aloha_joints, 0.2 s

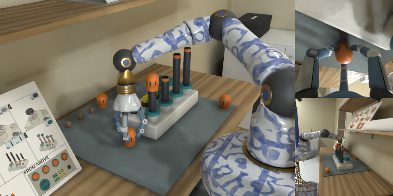R joints 48 74 74 100 -65 70 -131, 509 25 863, -12 15 -98, -99 8 13, 41, tips 0 -29 146, 25 15 146, -25 14 146. Torso joints 561. Base. Camera -24 709 1433, 50 -74 -45, -84 -55 -2
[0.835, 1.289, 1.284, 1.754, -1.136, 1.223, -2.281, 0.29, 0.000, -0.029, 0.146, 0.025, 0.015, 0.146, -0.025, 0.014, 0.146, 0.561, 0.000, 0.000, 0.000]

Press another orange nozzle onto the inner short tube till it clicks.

[0.835, 1.288, 1.286, 1.753, -1.134, 1.224, -2.281, 0.17, 0.000, -0.002, 0.134, -0.008, -0.004, 0.126, 0.008, -0.004, 0.126, 0.561, 0.000, 0.000, 0.000]
